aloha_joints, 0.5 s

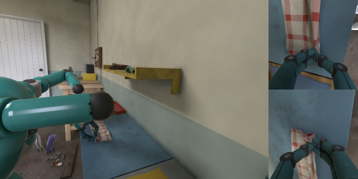R joints 121 47 -86 135 64 -91 -63, 422 -38 28, 46 0 -89, -89 1 -46, 0, tips 0 -8 146, 12 5 147, -12 5 147. L joints 116 87 -87 141 -105 74 -97, 428 216 29, 29 0 -96, -96 3 -29, 0, tips 0 8 145, 12 -2 147, -12 -4 146. Torso joints 339. Base. Camera 335 -725 427, 42 89 -18, 91 -42 4
[2.029, 1.516, -1.520, 2.462, -1.838, 1.290, -1.699, 0.00, 0.000, 0.008, 0.145, 0.012, -0.002, 0.147, -0.012, -0.004, 0.146, 2.111, 0.814, -1.499, 2.352, 1.111, -1.589, -1.095, 0.00, 0.000, -0.008, 0.146, 0.012, 0.005, 0.147, -0.012, 0.005, 0.147, 0.339, 0.000, 0.000, 0.000]

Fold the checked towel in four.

[2.004, 1.509, -1.530, 2.466, -1.838, 1.284, -1.694, 0.00, 0.000, -0.005, 0.139, 0.012, 0.009, 0.141, -0.012, 0.005, 0.142, 2.092, 0.794, -1.516, 2.371, 1.083, -1.601, -1.059, 0.00, 0.000, 0.006, 0.139, 0.012, -0.005, 0.142, -0.012, -0.006, 0.142, 0.339, 0.000, 0.000, 0.000]
